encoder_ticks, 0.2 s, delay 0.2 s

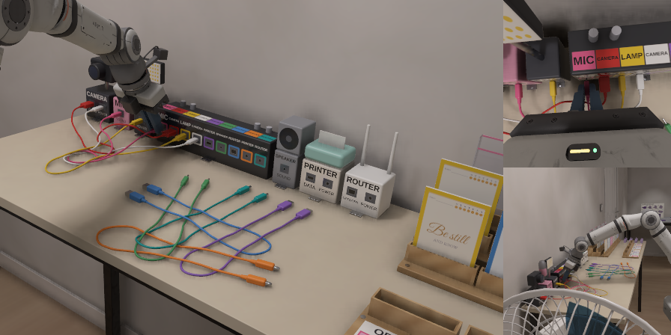R joints 2 30 84 -13 39 25, 745 -51 50, 44 -15 -88, -32 -95 0, 9. Torso joints 271. Camera -368 -555 508, 89 21 -41, 27 -96 8
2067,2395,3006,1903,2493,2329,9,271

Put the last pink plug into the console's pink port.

2072,2415,2975,1906,2499,2324,0,271
